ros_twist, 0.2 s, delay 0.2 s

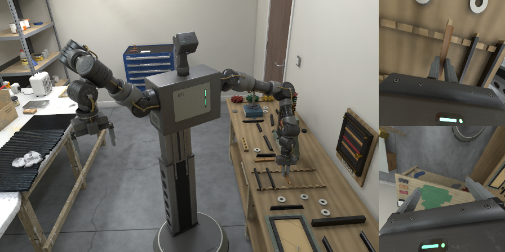R 378 -537 1450, 0 0 -100, 0 100 0, 110. L 356 500 844, 18 -11 -98, -50 -86 0, 13. Base. Camera 1284 -655 2001, -76 42 -49, 50 86 -5

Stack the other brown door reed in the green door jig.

right_twist: {linear: {x: 0.000, y: 0.000, z: 0.000}, angular: {x: 0.00, y: 0.00, z: 0.00}}
right_gripper: {position: 0.110}
left_twist: {linear: {x: -0.002, y: 0.007, z: 0.010}, angular: {x: 0.00, y: 0.00, z: 0.00}}
left_gripper: {position: 0.000}
cmd_vel: {linear: {x: 0.000, y: 0.000}, angular: {z: 0.00}}
